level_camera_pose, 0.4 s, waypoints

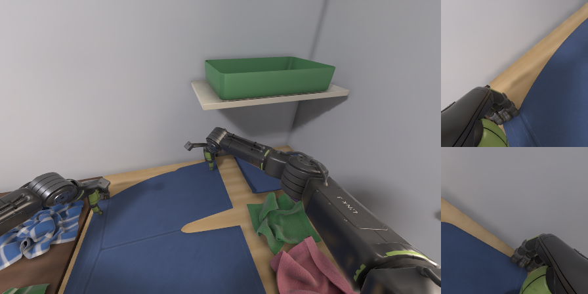R -51 514 602, 0 100 0, -26 -1 97, 50, tips 15 15 124, 21 79 126, 4 79 125, -12 80 122, -28 82 110. L -420 520 385, 0 100 -1, 25 -1 -97, 50, tips 15 -14 124, 21 -79 125, 4 -80 125, -12 -80 122, -27 -82 110. Base. Head -15 35. Camera 1318, 0 58 82, 100 0 0
R487628400500600500474499597050t500500500i500500500m500500500r500500500l500500500 L395630346500600499525499403050t500500500i500500500m500500500r500500500l500500500 B500500500 E500500

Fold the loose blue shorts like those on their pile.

R487629400i500500501 L395631346t500501500
